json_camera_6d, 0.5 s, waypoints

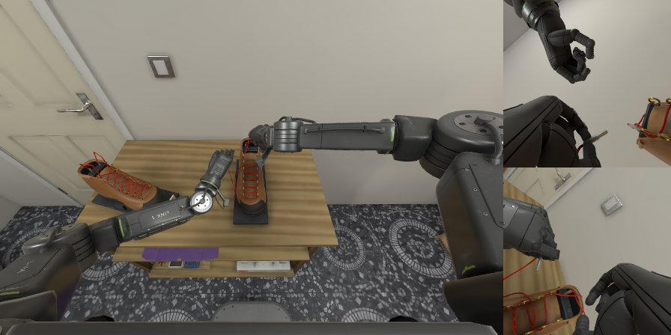R 24 -66 618, 6 38 92, -61 -72 33, 7, tips 15 26 90, 15 53 92, 6 36 62, -8 34 55, -18 33 50. L -85 -44 664, 4 -47 88, -52 74 42, 0, tips 15 -31 90, 16 -46 91, 5 -38 54, -9 -35 48, -18 -35 44. Base. Head 0 50. Camera 718, 0 -64 -77
{"right": {"position": [0.024, -0.066, 0.618], "rotation": [-0.793, 0.578, -0.190, -0.606, -0.722, 0.333], "gripper": 0.007, "thumb": [0.015, 0.026, 0.090], "index": [0.015, 0.053, 0.092], "middle": [0.006, 0.036, 0.062], "ring": [-0.008, 0.034, 0.055], "little": [-0.018, 0.033, 0.050]}, "left": {"position": [-0.085, -0.044, 0.664], "rotation": [0.851, 0.476, 0.220, -0.523, 0.742, 0.418], "gripper": 0.000, "thumb": [0.015, -0.031, 0.090], "index": [0.016, -0.046, 0.091], "middle": [0.005, -0.038, 0.054], "ring": [-0.009, -0.035, 0.048], "little": [-0.018, -0.035, 0.044]}, "base": [0.000, 0.000, 0.000], "head": [0.001, 0.874]}

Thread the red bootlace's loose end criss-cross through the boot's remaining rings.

{"right": {"position": [0.024, -0.049, 0.643], "rotation": [-0.911, 0.392, -0.127, -0.404, -0.911, 0.081], "gripper": 0.007, "thumb": [0.015, 0.026, 0.090], "index": [0.015, 0.053, 0.091], "middle": [0.006, 0.036, 0.062], "ring": [-0.008, 0.034, 0.055], "little": [-0.017, 0.033, 0.050]}, "left": {"position": [-0.085, -0.036, 0.695], "rotation": [0.946, 0.323, -0.038, -0.296, 0.903, 0.311], "gripper": 0.000, "thumb": [0.015, -0.034, 0.089], "index": [0.017, -0.042, 0.090], "middle": [0.005, -0.038, 0.054], "ring": [-0.009, -0.035, 0.048], "little": [-0.018, -0.035, 0.044]}, "base": [0.000, 0.000, 0.000], "head": [-0.001, 0.873]}
